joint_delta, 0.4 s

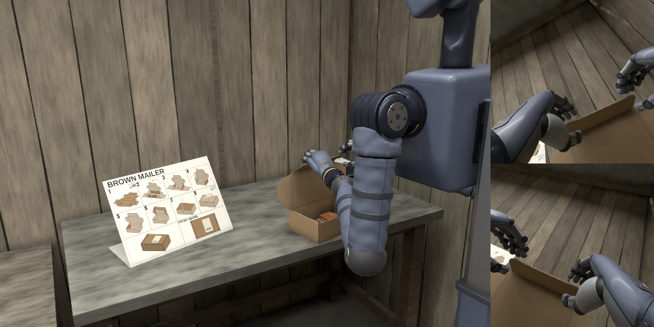R joints -6 22 -23 116 -60 -9 86, 525 -97 1067, 79 40 -46, 48 4 87, 30, tips 15 24 125, 21 70 125, 4 69 125, -12 70 121, -27 72 109. L joints -7 10 -31 116 -73 -21 83, 515 43 1067, 84 -28 -46, -48 -3 -87, 31, tips 15 -24 124, 21 -69 126, 4 -70 126, -13 -70 122, -28 -71 110. Torso joints 829. Base. Camera -601 947 1522, 84 -46 -30, -50 -87 -4

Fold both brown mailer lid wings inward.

R505516491504532477494500t500500500i500500500m500499500r500500500l500500500 L503510495507533480491501t500500500i500500500m500500500r500500500l500500500 B500500500
